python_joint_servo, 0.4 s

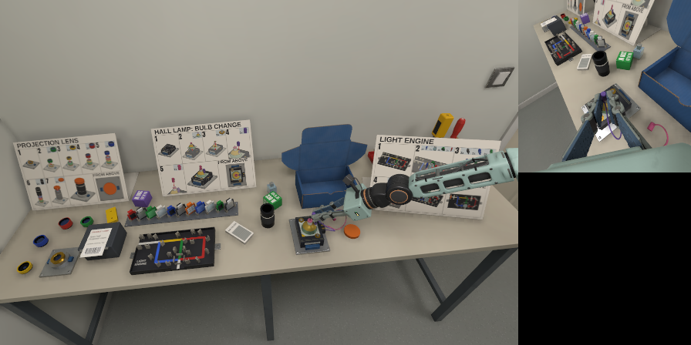R joints 17 62 54 100 -54 6 -9, 592 372 129, 31 68 -67, 91 -41 1, 11. Torso joints 441. Base. Camera 7 593 896, 73 -3 -68, -9 -99 -5
arm.servo_j([0.294, 1.077, 0.947, 1.738, -0.945, 0.106, -0.157])
arm.gripper.move(0.011)
torso.move(0.441)
base.move(0.000, 0.000, 0.000)

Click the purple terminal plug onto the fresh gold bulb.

arm.servo_j([0.295, 1.080, 0.940, 1.742, -0.948, 0.098, -0.161])
arm.gripper.move(0.000)
